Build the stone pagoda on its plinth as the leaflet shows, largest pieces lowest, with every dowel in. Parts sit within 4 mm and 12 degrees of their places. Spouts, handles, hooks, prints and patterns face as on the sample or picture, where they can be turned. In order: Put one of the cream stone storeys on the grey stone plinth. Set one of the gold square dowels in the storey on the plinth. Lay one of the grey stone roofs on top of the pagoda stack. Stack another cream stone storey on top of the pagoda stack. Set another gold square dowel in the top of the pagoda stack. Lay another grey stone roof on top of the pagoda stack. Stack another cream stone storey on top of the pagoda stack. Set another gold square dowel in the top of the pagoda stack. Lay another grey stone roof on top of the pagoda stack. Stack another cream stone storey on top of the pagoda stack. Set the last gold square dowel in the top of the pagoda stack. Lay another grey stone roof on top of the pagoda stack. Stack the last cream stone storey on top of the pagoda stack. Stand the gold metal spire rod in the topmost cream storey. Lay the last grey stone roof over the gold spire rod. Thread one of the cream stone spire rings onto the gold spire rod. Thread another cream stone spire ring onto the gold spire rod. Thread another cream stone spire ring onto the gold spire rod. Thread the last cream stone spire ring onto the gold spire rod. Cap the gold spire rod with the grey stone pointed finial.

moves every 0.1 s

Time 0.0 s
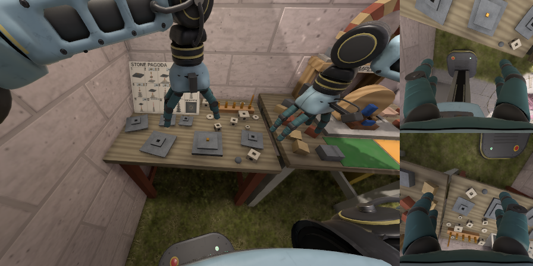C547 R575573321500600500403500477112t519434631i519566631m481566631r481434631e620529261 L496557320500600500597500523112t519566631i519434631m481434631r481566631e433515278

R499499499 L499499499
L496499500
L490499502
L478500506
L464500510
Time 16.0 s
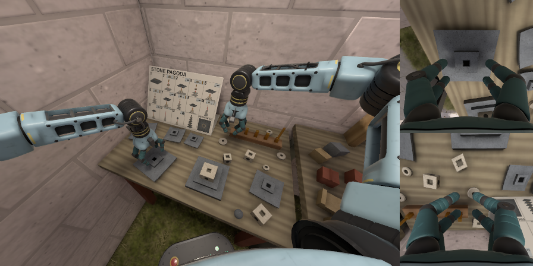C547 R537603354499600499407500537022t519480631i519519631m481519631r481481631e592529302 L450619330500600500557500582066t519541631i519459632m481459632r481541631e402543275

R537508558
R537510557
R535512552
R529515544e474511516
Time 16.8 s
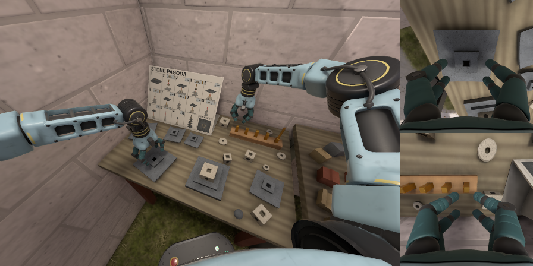C547 R553611378500600500407500537023t519480631i519520631m481520631r481480631e580534310 L450619330500600500557500582066t519541631i519459632m481459632r481541631e402542275

hold
hold
hold
hold
R499507499e493502503
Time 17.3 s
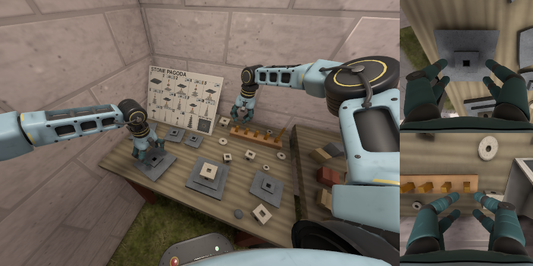C547 R553612379500600500407500537023t519480631i519520631m481520631r481480631e580534310 L450619330500600500557500582066t519541631i519459632m481459632r481541631e402543275

R499513498e492502503
R499513498e492502503
hold
hold
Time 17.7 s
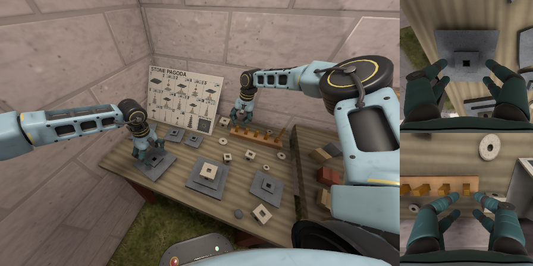C547 R553616378500600500407500537023t519480631i519520631m481520631r481480631e578534310 L450619330500600500557500582066t519541631i519459632m481459632r481541631e402542275

hold
hold
Rt500505500i500495500m500495500r500509500
hold
Rt500505500r500504500
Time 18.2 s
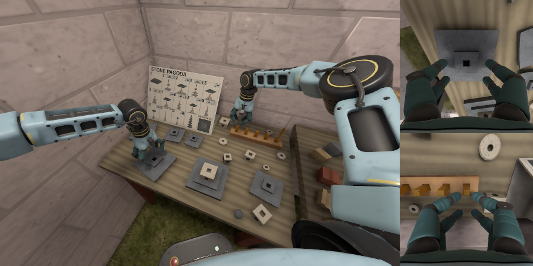C547 R553616378500600500407500537017t519484631i519517631m481517631r481486631e578534310 L450619330500600500557500582066t519541631i519459632m481459632r481541631e402542275

Rt500505500i500495500m500495500r500504500
Rt500505500i500495500m500495500
hold
Rt500505499i500493498m500493498r500507498
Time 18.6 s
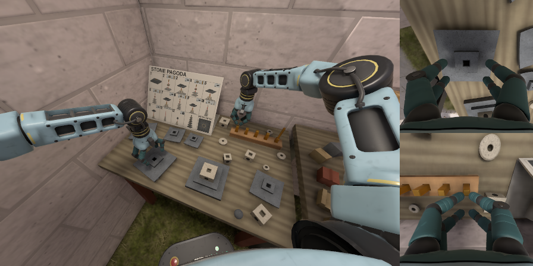C547 R553616378500600500407500537006t519489631i519511631m481511631r481489631e578534310 L450619330500600500557500582066t519541631i519459632m481459632r481541631e402542275

Rt500501500i500499500m500499500r500501500
hold
Ri500501501m500501501
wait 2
R500494499
R500487498
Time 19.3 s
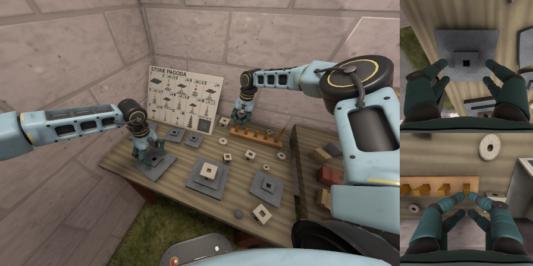C547 R553616378500600500407500537004t519490631i519510631m481510631r481490631e578534310 L450619330500600500557500582066t519541631i519459632m481459632r481541631e402542275

R499478497
R497471493
R491465484
R484460474e514479486
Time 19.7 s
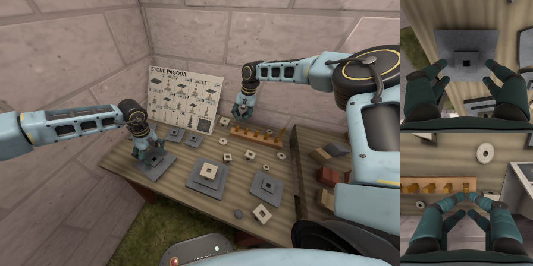C547 R552608377500600500407500537004t519490631i519510631m481510631r481490631e580530308 L450619330500600500557500582066t519541631i519459632m481459632r481541631e402542275

R477456464
R474454458
R471455454500501500500e516478480
R470456452e514481481
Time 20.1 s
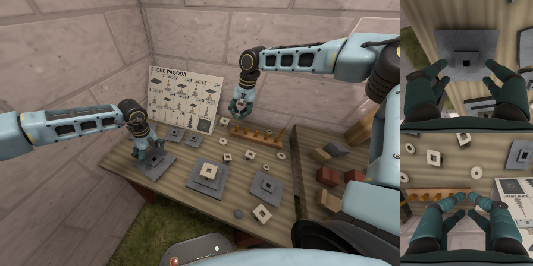C547 R543592363500600501407500537004t519490631i519510631m481510631r481490631e585521302 L450619330500600500557500582066t519541631i519459632m481459632r481541631e402543275

R469459450500500500500e511483483
R468463449e509488486
R466470446e506489489
R464479444e502490491
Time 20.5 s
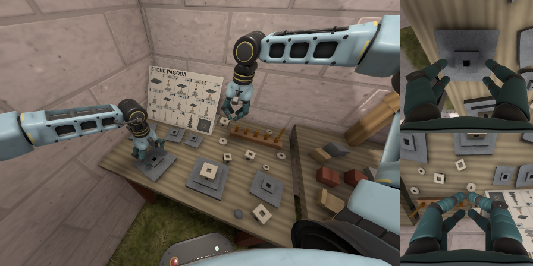C547 R533581347500600502407500537004t519490631i519510631m481510631r481490631e590516296 L450619330500600500557500582066t519541631i519459632m481459632r481541631e402543275

R463490442e499493495
R463501441e496497500
R464512442500500500500e492498503
R465521444e489501508
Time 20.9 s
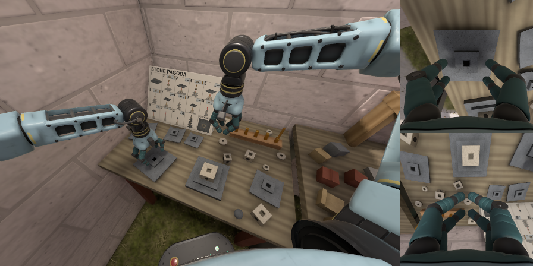C547 R521581329501600503407500537004t519490631i519510631m481510631r481490631e589514295 L450619330500600500557500582066t519541631i519459632m481459632r481541631e402543275

R469528450e487505512
R474530458e486507514
R483528472
R491522484
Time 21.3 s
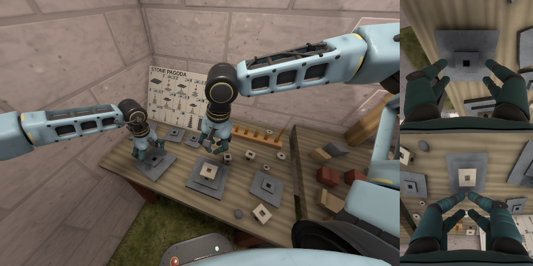C547 R513590317501600503407500537004t519490631i519510631m481510631r481490631e585515298 L450619330500600500557500582066t519541631i519459632m481459632r481541631e402543275

R496514493
hold
hold
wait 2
R501500500500501500500
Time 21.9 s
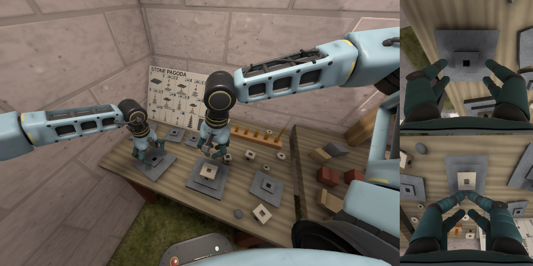C547 R512593316501600502407500537004t519490631i519510631m481510631r481490631e584516299 L450619330500600500557500582066t519541631i519459632m481459632r481541631e402543275

R505498504501502500500
R511495512503504499500
R521489521505506499500e511495489
R532484531507509498500e517492483
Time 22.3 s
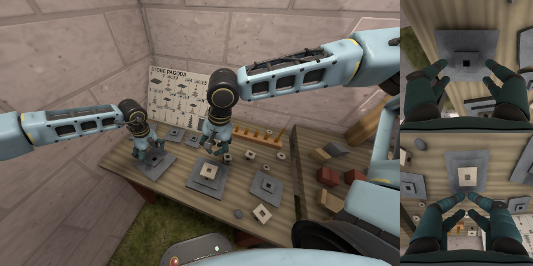C547 R515592319501600504408499540004t519490631i519510631m481510631r481490631e586516298 L450619330500600500557500582066t519541631i519459632m481459632r481541631e402543275

R544478539509512498500e523491477
R556473545510515498500e528492473
R567468547511517498500e533494467
R579465545511520499500e537499463
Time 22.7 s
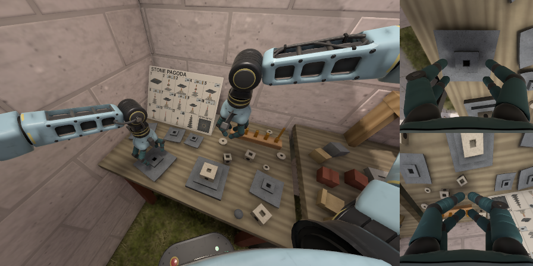C547 R532584333504599514415496553004t519490631i519510631m481510631r481490631e595513289 L450619330500600500557500582066t519541631i519459632m481459632r481541631e402543275

R589465540510521500500e540505459
R596467532508522502500e541512457
R600474523506522505500e541520457
R598484514504520507500e540529459
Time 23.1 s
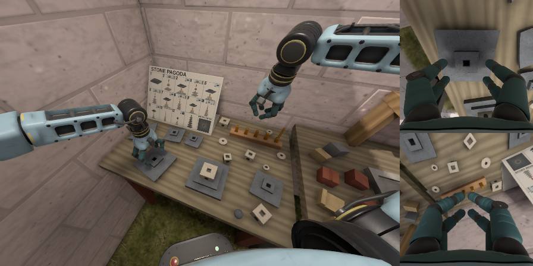C547 R561573345505597522430488571004t519490631i519510631m481510631r481490631e609517276 L450619330500600500557500582066t519541631i519459632m481459632r481541631e402543275

R592497506502518509500e536538466
R579511501499514511500e532547473
R563524498497510512500e526553482
R544534499495504513500e519557493
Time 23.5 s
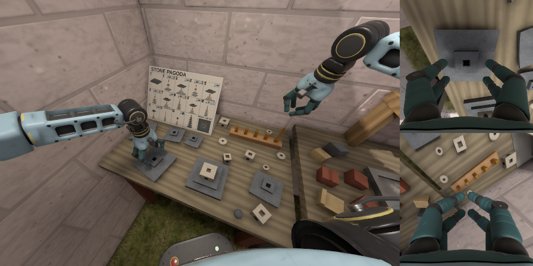C547 R588575347496597522446479581004t519490631i519510631m481510631r481490631e620532265 L450619330500600500557500582066t519541631i519459632m481459632r481541631e401543275

R523541501493498512500e511556506
R503544505492492511500e504554518
R485542509492487509500e497552528
R472537513493483506500e489545536 Le501499500
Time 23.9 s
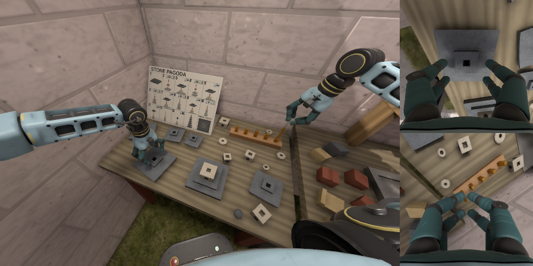C547 R592588349481597513444478580004t519490631i519510631m481510631r481490631e623548268 L450619330500600500557500582066t519541631i519459632m481459632r481541631e401543275

R462528516494480503500e484535542
R456519518496478499500e479521545
R454509519498477496500e475512546
R456501519499478493500e474501543
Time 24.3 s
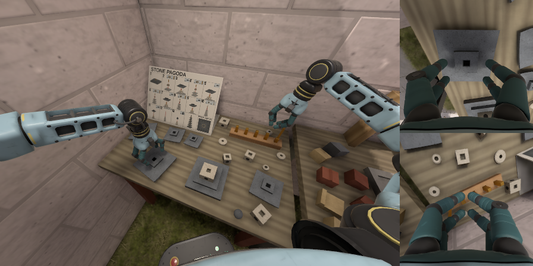C547 R580596354477597502428482566004t519490631i519510631m481510631r481490631e617558281 L450619330500600500557500582066t519541631i519459632m481459632r481541631e401543275

R461495517500479491500e474493539
R467490516501481489500e475487534
R474486514502483489500e476485530
R479485512502486489500e478484524 Le501501501
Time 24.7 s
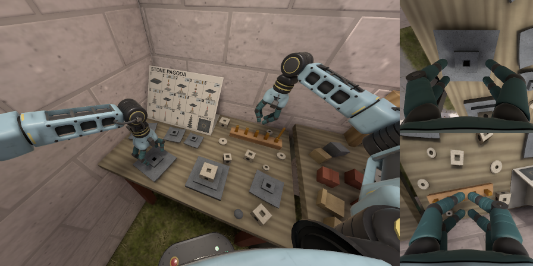C547 R569594360488599498413490548004t519490631i519510631m481510631r481490631e609555293 L450619330500600500557500582066t519541631i519459632m481459632r481541631e401543275

R484485509502489490500e481483519
R489487507502492491500
R493489505502494494500
R496493503501496496500
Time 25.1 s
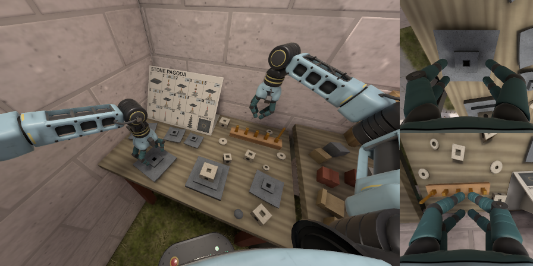C547 R565590363498600499408499538004t519490631i519510631m481510631r481490631e604550298 L450619330500600500557500582066t519541631i519459632m481459632r481541631e402543275

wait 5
R499499498
hold
hold
hold
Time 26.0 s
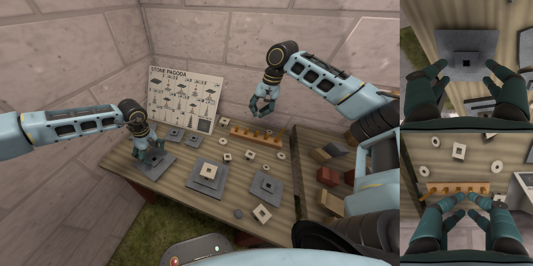C547 R564590363500600500407500537004t519490631i519510631m481510631r481490631e603550299 L450619330500600500557500582066t519541631i519459632m481459632r481541631e401543275

R497502502t500490500i500509500m500509500r500490500
R494507506i500510500m500510500
R488515513r500491500
R483523521
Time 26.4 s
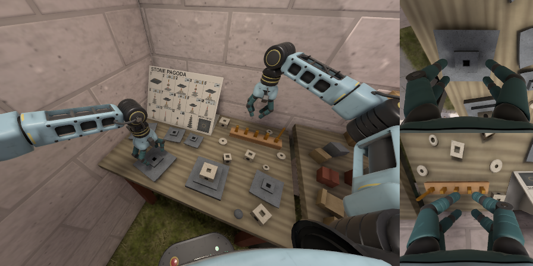C547 R563592365500600499407500537021t519481631i519518631m481518631r481482631e601551301 L450619330500600500557500582066t519541631i519459632m481459632r481541631e401543275

R478532528501500500500
R475538532e466509523
R476540529
R480537524
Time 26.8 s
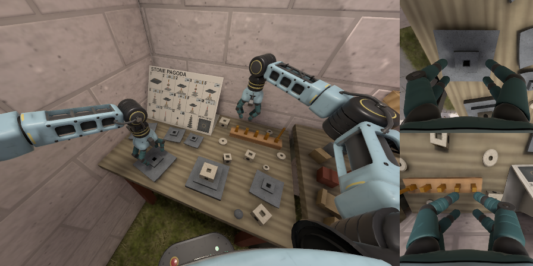C547 R556603375500600499407500537024t519480631i519520631m481520631r481480631e592553307 L450619330500600500557500582066t519541631i519459632m481459632r481541631e402543275

R488530515
R494522508
R498512502
hold
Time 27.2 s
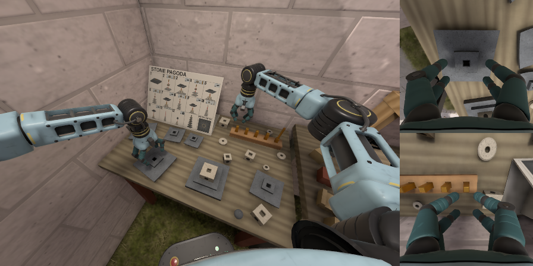C547 R553611379500600500407500537024t519480631i519520631m481520631r481480631e587556310 L450619330500600500557500582066t519541631i519459632m481459632r481541631e402543275

R499501499
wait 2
R500499499
R500503499
R500511499500501500500
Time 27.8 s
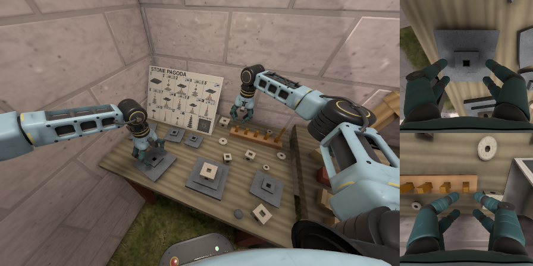C547 R553612379500600500407500537024t519480631i519520631m481520631r481480631e587557310 L450619330500600500557500582066t519541631i519459632m481459632r481541631e402543275

R500520499
R500527499
R500526499t500505500i500495500m500495500r500510500
R500519499
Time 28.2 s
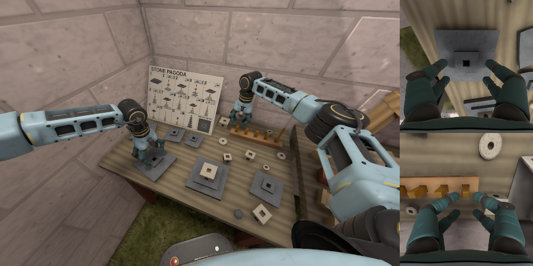C547 R553620379500600500407500538022t519481631i519519631m481519631r481481631e586560310 L450619330500600500557500582066t519541631i519459632m481459632r481541631e402543275

R500511499t500505500i500495500m500495500r500505500
Rt500505500i500495500m500495500r500504500
Rt500505500i500495500m500495500
Rt500503499i500495498m500495498r500506498
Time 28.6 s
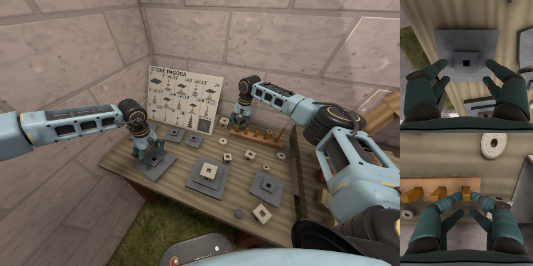C547 R553623379500600500407500538011t519487631i519514631m481513631r481489631e586561310 L450619330500600500557500582066t519541631i519459632m481459632r481541631e402543275

Rt500509495i500484493m500486493r500515493
Rt500515492i500476487m500479488r500522488
Rt500513494i500479490m500484492r500516491
Rt500514494i500478489m500484492r500516491
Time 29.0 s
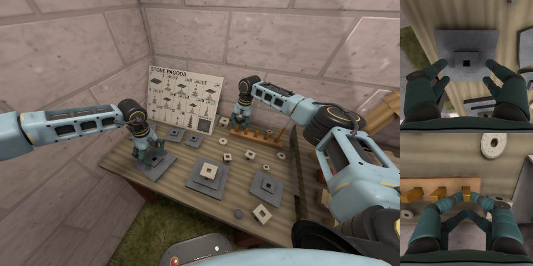C547 R553623379500600500407500538008t519488630i519513631m481507628r481496628e586561310 L450619330500600500557500582066t519541631i519459632m481459632r481541631e402543275

Rt500515493i500476488m500483491r500517490
hold
R499498498
R499493498
R499485498
R499474498
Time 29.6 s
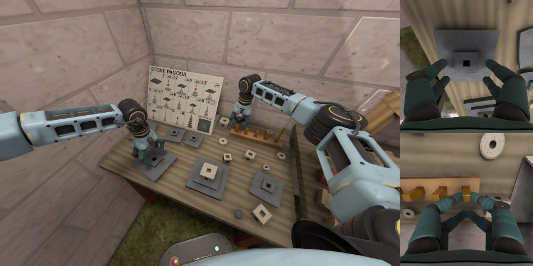C547 R553620379500600500407500537008t519488630i519513631m481507628r481496628e586560310 L450619330500600500557500582066t519541631i519459632m481459632r481541631e402543275

R497464494
R489458484e509483496
R479457471e513484494
R469464458e516485492
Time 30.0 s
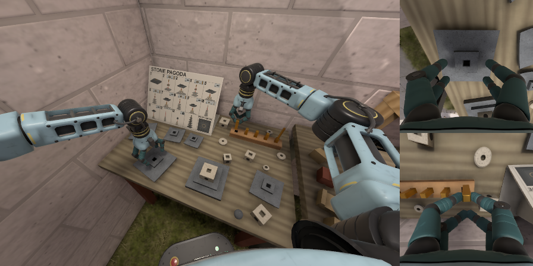C547 R549608374500600501407500538008t519488630i519513631m481507628r481496628e589556309 L450619330500600500557500582066t519541631i519459632m481459632r481541631e401543275

R463474449500500500500
R460484444500500501500
R458491441
R458494440
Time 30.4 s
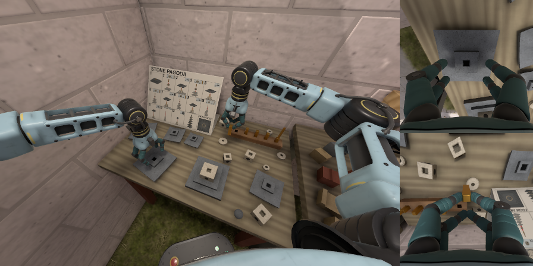C547 R536602357500600502407499538008t519488630i519513631m481507628r481496628e594553306 L450619330500600500557500582066t519541631i519459632m481459632r481541631e402543275

R458496439
R460497438500500501500
R461497437
R464498436
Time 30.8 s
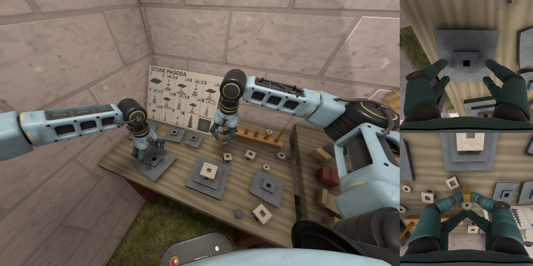C547 R523601337499600503407498538008t519488630i519513631m481507628r481496628e594554306 L450619330500600500557500582066t519541631i519459632m481459632r481541631e402543275

R466499436499500501500e488499507
R471503442e487501507
R476508451e488502507
R485514466499500501500e492505504 Le502497501
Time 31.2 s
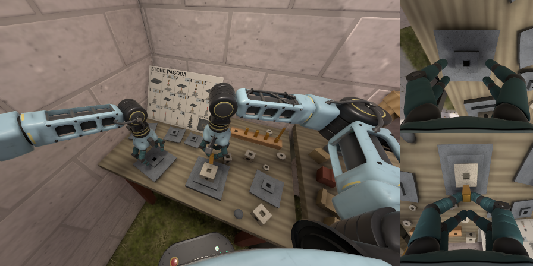C547 R514602320499600503407498538008t519488630i519513631m481507628r481496628e591554308 L450619330500600500557500582066t519541631i519459632m481459632r481541631e402542275

R492516481
R497512492
hold
hold
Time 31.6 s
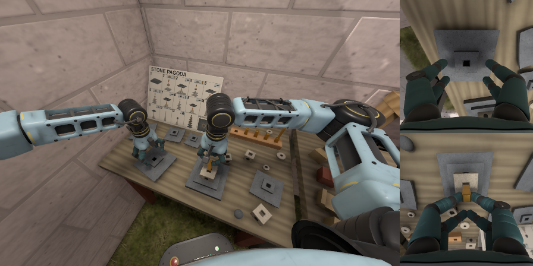C547 R513606317498600502407497538008t519488630i519513631m481507628r481496628e590556309 L450619330500600500557500582066t519541631i519459632m481459632r481541631e402542275

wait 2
R499502499
R499504499499500501500t500514494i500476487r500517491
R499507499
R500509500
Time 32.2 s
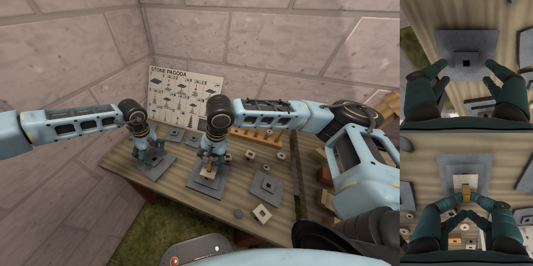C547 R512608317497600501407497538008t519488630i519512631m481507628r481496628e590556308 L450619330500600500557500582066t519541631i519459632m481459632r481541631e402542275

R500512500
R501513500
R500510499
hold
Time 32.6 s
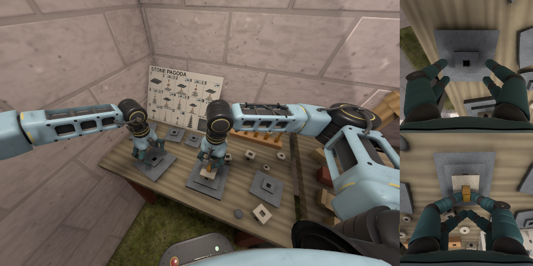C547 R512612317497600501407497538008t519488630i519512630m481507628r481496628e590558308 L450619330500600500557500582066t519541631i519459632m481459632r481541631e402542275

R500501499
hold
Ri500477488m500484492r500516491
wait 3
R501500500
hold
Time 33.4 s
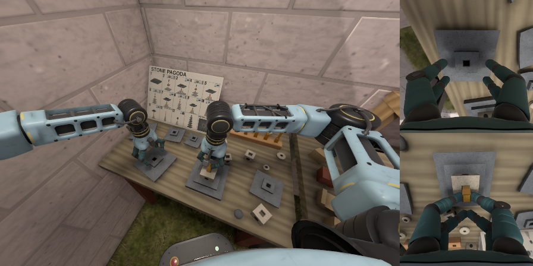C547 R512612317497600501407497538008t519488630i519512630m481507629r481496628e590558308 L450619330500600500557500582066t519541631i519459632m481459632r481541631e402542275

Rt500513494r500515491
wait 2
Rt500507497i500488495m500492496r500508496
Rt500500501i500501500m500501500r500501500
Rt500498500i500502500m500502500r500498500
Rt500496500i500504500m500504500r500496500
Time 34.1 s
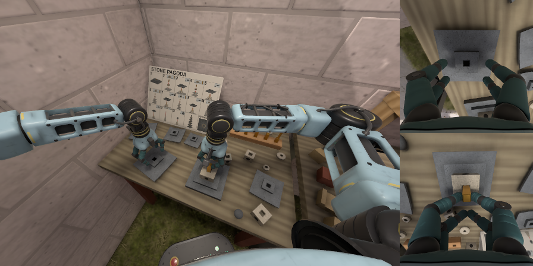C547 R513612317497600501407497538011t519487631i519514631m481508629r481495629e590558308 L450619330500600500557500582066t519541631i519459632m481459632r481541631e402542275

Rt500494500i500505500m500506501r500490501
R500500499t500494500i500505500m500507501r500489501
Rt500497500i500502500m500507501r500491501
Rt500499500m500505501r500494501
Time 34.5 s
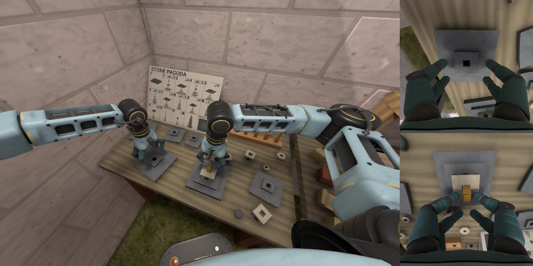C547 R513613317497600501407497538022t519481631i519519631m481515630r481485630e590558308 L450619330500600500557500582066t519541631i519459632m481459632r481541631e402542275

R500496499m500504501 L500504499
R500490499r500498501 L500511500
R502483501t500487501i500513501m500514501r500486501 L500520500
R505478505t500480500i500520500m500521500r500479500 L500526500
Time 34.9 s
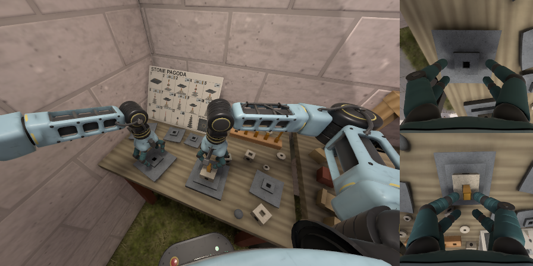C547 R513610317497600501407497538026t519479631i519521631m481520631r481480631e590558308 L450622330500600500557500582066t519541631i519459632m481459632r481541631e402543276

R510480510m500519500r500481500 L500525499
R516485516501499500500t500490500 L500518499
R520491519502495500500m500505500 L500510499t500495500i500504500m500504500r500495500
R521495519505488501500 L500505499
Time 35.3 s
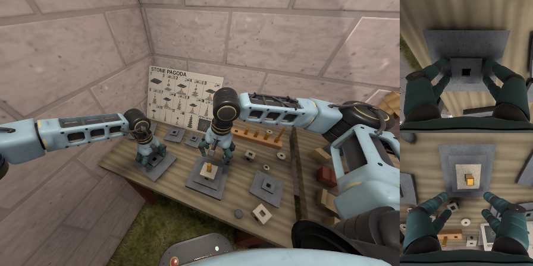C547 R517605322497600502407496536061t519461631i519538631m481538631r481462631e594556306 L450629330500600500557500582064t519540631i519459632m481459632r481541631e403547277

R521498519507481502500
R522500520508478502500 Lt500495500i500504500m500504500r500495500
R525500524508476502500 Lt500495500i500504500m500504500r500495500
R529501528509476502500 Lt500495500i500505500m500505500r500495500
